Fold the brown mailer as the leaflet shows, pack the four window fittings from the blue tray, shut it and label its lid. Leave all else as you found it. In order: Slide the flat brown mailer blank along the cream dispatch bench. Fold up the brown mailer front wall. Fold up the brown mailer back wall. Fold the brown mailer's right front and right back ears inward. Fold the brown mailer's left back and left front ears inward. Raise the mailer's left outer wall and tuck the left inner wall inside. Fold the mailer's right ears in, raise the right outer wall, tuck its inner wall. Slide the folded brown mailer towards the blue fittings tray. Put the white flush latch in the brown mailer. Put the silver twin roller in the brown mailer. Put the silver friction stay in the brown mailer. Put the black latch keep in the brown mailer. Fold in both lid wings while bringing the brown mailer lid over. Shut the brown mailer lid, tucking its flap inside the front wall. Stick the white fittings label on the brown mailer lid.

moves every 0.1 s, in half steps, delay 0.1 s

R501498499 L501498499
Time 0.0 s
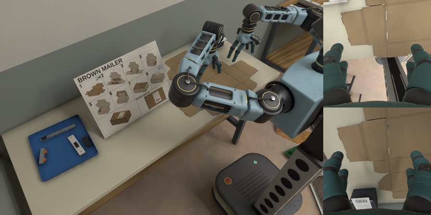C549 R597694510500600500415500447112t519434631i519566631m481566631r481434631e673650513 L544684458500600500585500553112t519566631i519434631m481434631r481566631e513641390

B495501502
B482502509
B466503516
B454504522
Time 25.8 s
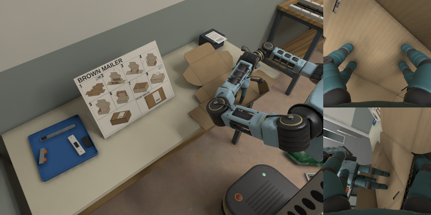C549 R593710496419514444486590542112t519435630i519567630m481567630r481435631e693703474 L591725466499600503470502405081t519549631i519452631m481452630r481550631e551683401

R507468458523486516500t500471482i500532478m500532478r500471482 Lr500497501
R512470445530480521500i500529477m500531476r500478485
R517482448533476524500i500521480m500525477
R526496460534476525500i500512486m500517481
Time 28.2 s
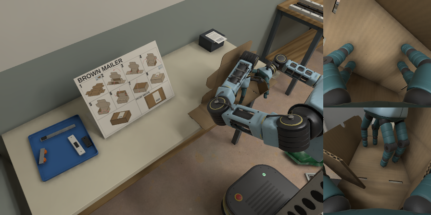C549 R609721477421520442439487578112t518408615i519590616m481594613r481407614e708712458 L591726466500600500469500405080t519549631i519452631m481450631r481548631e551683402

Rt500496497i500507493 Lm500501500r500499500
Ri500507493 Lr500499500
Ri500504496 Lr500500499
Rt500501500 Li500499500m500501500
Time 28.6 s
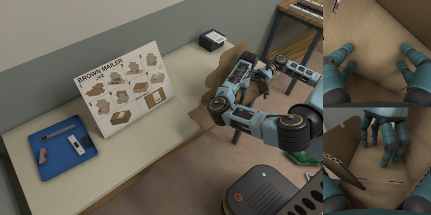C549 R608721477421520442439488579112t518404611i519596612m481594613r481407614e709712458 L591726466500600500469500405080t518548631i519452631m481450631r481548631e551683402

Rt500501501
Rt500501501
Ri500498502 Lr500500501
Ri500497503 Li500498500
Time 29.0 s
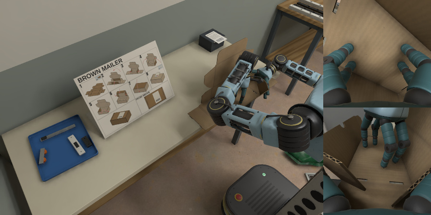C549 R608721477421520442439488578112t518405612i519599608m481594613r481407614e708712458 L591726466501600500469500405080t518548631i519452631m481451631r481548631e551683401

R499500496500500500500i500496504
R496500496491502503500i500497503 Lm500501500
R489500494480502505500i500497502
R482502492473504506500 Lt501500500
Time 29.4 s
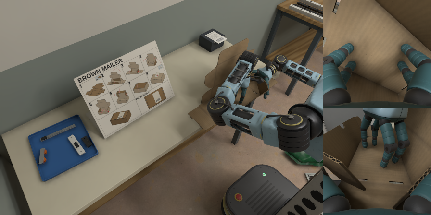C549 R608721477420517442440490579112t518405612i519595612m481594613r481407614e708712457 L591726466500600500469500405080t518548631i519452631m481451631r481548631e551683402

R475504488470504506500 Lr500501500
R478510488479502503500t501502502
R483516488 Li500497500
R490516493t501504504 Lr500499500
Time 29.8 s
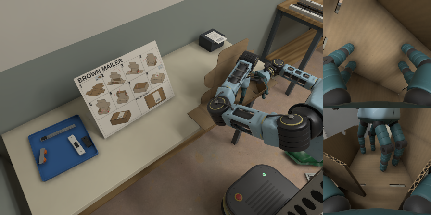C549 R606722476420507441441499581112t519403610i519591615m481594613r481407614e704714455 L591726466500600500469500405080t519549631i519453631m481451631r481550631e551683401

Rt500505504i500503496 Li500496500
R495508494t500505505i500504496 Lt500498500r500498500
Rt499504503i500505495
Ri500506494r500498498 Li500495501
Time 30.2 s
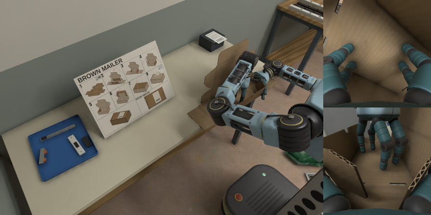C549 R605723476419507441441499581112t519406613i519591615m481594613r481407614e704714455 L591726466500600500469500405080t519549631i519452631m481451631r481550631e551683401

Ri500506494
Ri500506494 Lr500498501
Rt500498498i500507493r500497497 Lt500499501i500495500
Rt500497498 Lr500498501
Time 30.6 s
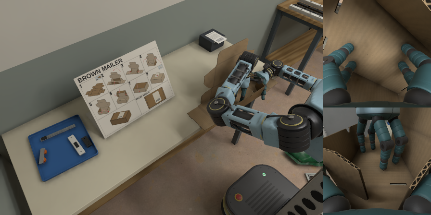C549 R605723476420507441441499581112t519410616i519594613m481594613r481407614e704714455 L591726466500600501469501405080t519549631i519452632m481451631r481549631e551683401

Rt500496497 Lt499499501
Rt500497497r500497497 Lr500497501
Rt500499499 Li500494499
Rr500497497
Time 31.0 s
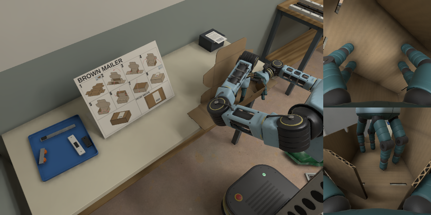C549 R605723476420508441441499581112t519406613i519595612m481594613r481406613e704714455 L591725466500600500469500405081t519549631i519452632m481451631r481549631e551683401

Rm500502499r500497497 Lr500497500
Rr500497497 L499496499
Ri500502497 L496474498e491482503
Ri500502498 L483444488502498496500i500501500e472462496
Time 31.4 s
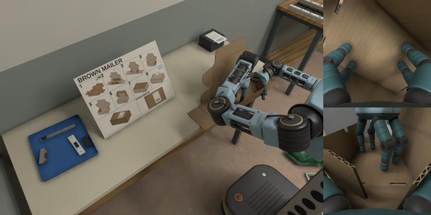C549 R605723476419508441441500581112t519405612i519596611m481596612r481405612e704714455 L591725466500600500469500405085t518548632i519447631m481451631r481547631e551682402

Rt500501501i500501499 L467418473500494489500i500503500r500501500e448442480
L448412456501488480500t501501499i500504500e431446452
Rm500499500 L431420441500482470500r500502500e425466425
Ri500498501 L425436431500478465500
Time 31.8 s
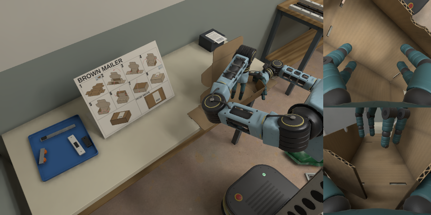C549 R605723476419508441441500581112t519405612i519598609m481595612r481405612e704714455 L584712461509600501475503403082t519548631i519450631m481452631r481548631e542674396

Rt500502501i500498502m500499500r500499499 L425452425500478462500
Rt500502502i500498502 L429468427500478462500
Ri500499500 L432482430500478462500
Rt500499499m500504496 L430494434500476462500
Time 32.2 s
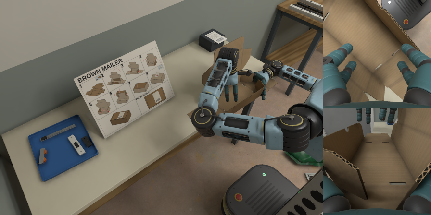C549 R605723476419508441441500581112t519406613i519595612m481591616r481404611e704714455 L573705449530595504488508401082t519549631i519451631m481452631r481548631e532676378

Rm500505495 L429504438500476462500
Rm500506495r500500501 L426512444500476462500
R499504496499500501500i500503497m500506494 L423518449500478462500
Ri500504496m500506494r500501501 L419524457501476460500
